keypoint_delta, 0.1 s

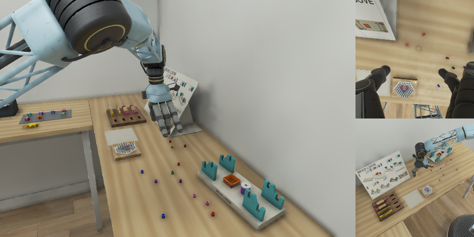R -65 402 878, 8 100 1, 46 -3 -89, 124, tips 0 -75 176, 30 123 158, 0 73 178, -30 119 162. Base. Camera 529, 1 40 92, 100 -2 0

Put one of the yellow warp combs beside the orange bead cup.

R459502554497499506501502498t500500500i500502498m500501500r500504496 B500500500
